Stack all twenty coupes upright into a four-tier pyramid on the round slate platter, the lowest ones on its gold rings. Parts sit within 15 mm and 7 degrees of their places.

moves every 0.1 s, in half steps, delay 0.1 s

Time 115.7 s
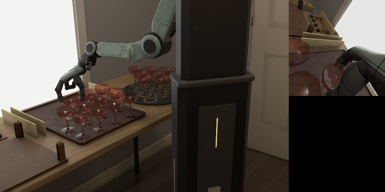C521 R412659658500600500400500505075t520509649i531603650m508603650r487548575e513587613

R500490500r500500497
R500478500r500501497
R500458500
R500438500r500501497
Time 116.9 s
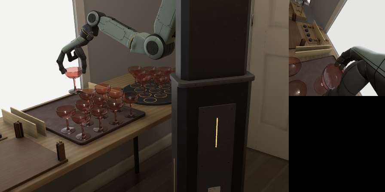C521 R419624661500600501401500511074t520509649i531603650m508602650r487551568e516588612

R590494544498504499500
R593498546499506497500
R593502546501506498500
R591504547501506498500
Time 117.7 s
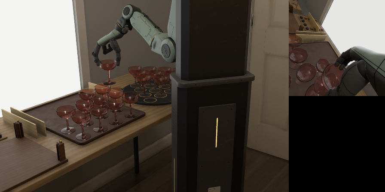C521 R458622681499600500402499518074t520509649i531603650m508602650r487552567e533592611

R591506545501506498500
R589510546501506498500
R589520546499506497500
R585528545499506497500
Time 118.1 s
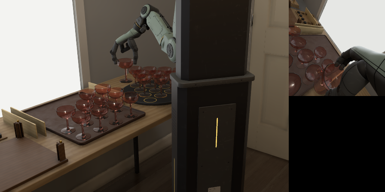C521 R481625693499600500403499523074t520509649i531603650m508602650r487552567e539592613

R582536541501506498500
R577544538
R566552533501504498500
R552560527501506498500
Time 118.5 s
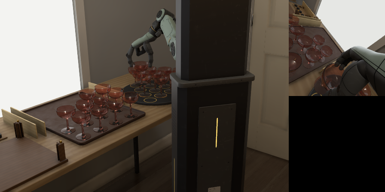C521 R499634702499600500404499527074t520509649i531603650m508602650r487552567e542592615

R533560515501506498500
R518552509
R507538503501502498500t502513499i499494500m500492499
R502524501
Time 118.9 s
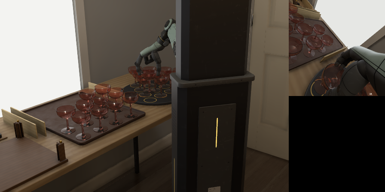C521 R505646705500600500405500530074t520509649i531603650m508602650r487552567e544592615

R499512497
hold
hold
Rt499513500
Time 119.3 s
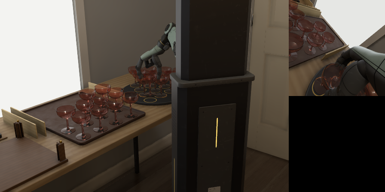C521 R505649705500600500405500530074t521509649i530603650m508602650r487552567e544592615

R500500500
R499514502
R499528502
R500530500
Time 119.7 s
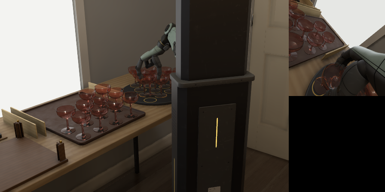C521 R505651705500600500405500530074t520509649i530603650m508602650r487552567e543592615

R500524500
R500516500
R500510500
R500506500
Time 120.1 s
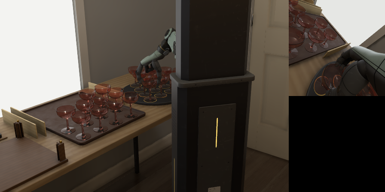C521 R505656705500600500405500530074t520509649i530603650m508602650r487552567e543592615

hold
R500498500500502500500
hold
hold
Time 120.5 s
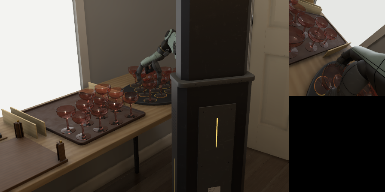C521 R505656705500600500405500531074t520509649i530603650m508602650r487552567e543592615

R501502498t500510500i500496500m500495500
Rt500503500i500499500m500498500
R500500500t500499500i500501500m500501500
R500498500
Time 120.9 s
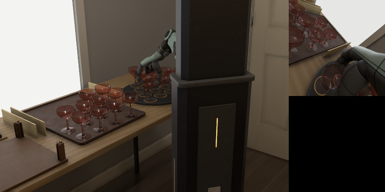C521 R505656705500600500405500531077t520507649i531603650m508603650r487552567e543592615

Ri500501500m500501500
R500498500t500499500i500501500m500501500
R500496500t500497500i500503500m500503500
R503494499t500494500i500507500m500508500r500498503
Rt500494500i500506500m500507500r500497507
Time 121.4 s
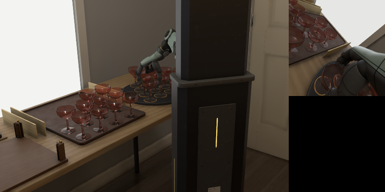C521 R505656705500600500405500531080t520506649i531605650m508604650r487552567e543592615

R500500500t500497500i500503500m500504500r500497509
Rr500498508
Rt500501500r500499506
R500498500
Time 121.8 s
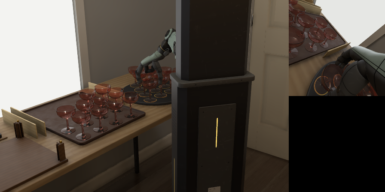C521 R506656705500600500405500531090t520501649i531610650m509611650r487549576e544592615

R500488500
R500472500
R496452498500506500500
R489438495499514502500t500498500i500502500m500502500
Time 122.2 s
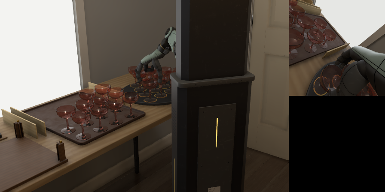C521 R506653705500600500405500531090t520501649i531610650m509611650r487548579e544592615

R470442488499522502500i500503500m500503500
R451454481500528500500t500498500
R429474473500532500500t500499500
R413490468500534500500
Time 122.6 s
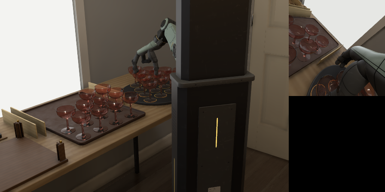C521 R499640703500600500411500546094t520499649i531613650m509613650r487548579e543593609

R408500465500534500500
R408504465500534500500r500500501
R408508465501534503500
R410510466501534503500
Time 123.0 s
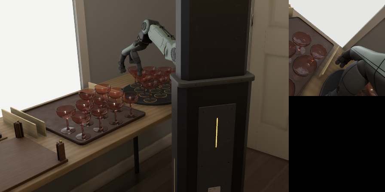C521 R477640694501600500429501570095t520499649i531613650m509613650r487548580e540594600

R412512467499534502500
R411512469499534502500
R409514468499534502500
R408514465501534503500
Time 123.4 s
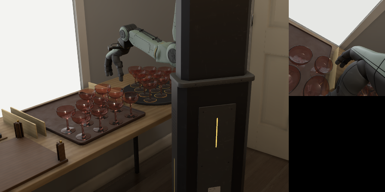C521 R460642688500600500447500585095t520499649i531613650m509613650r487548580e536594601

R406512465502534501500
R408514465500534500500
R419518471499534502500
R433522477499530502500
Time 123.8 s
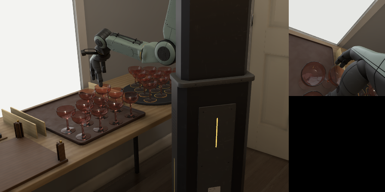C521 R437646679500600500474500597095t520499649i531613650m509613650r487548580e520590606

R457520484499522502500
R477518492499514502500
R493512497
R498502499500502500500
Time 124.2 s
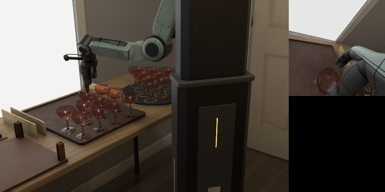C521 R429650676500600500488500599095t520499649i531613650m509613650r487548580e513588607

hold
hold
R502518501t500502500m500499500
R502534501t500503500
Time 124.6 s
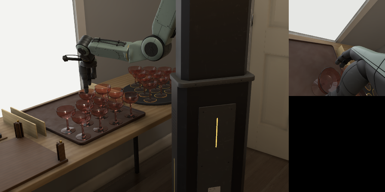C521 R428650676500600500489500599095t520499649i531613650m509613650r487548580e513588607

R500534500t500507501i500498500m500497500r500500498
R500524500t500503500r500501500
R500514500t500505500i500496500m500495500
R500506500i500496500m500495500r500500501
